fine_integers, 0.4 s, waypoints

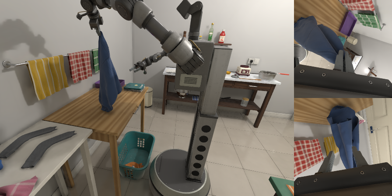R 524 -259 385, 47 84 -25, -87 49 0, 50. L 674 13 696, 15 -62 -77, 18 -74 64, 3. Base. Camera 129 993 714, 18 -89 -42, -98 -21 2
52365,-25869,38460,-9496,16300,7418,5048,67409,1292,69567,24299,2944,1083,307,0,0,0

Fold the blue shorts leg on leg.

52351,-25867,38464,-9497,16299,7417,5048,67382,1315,69635,24294,2930,1077,41,15,0,4
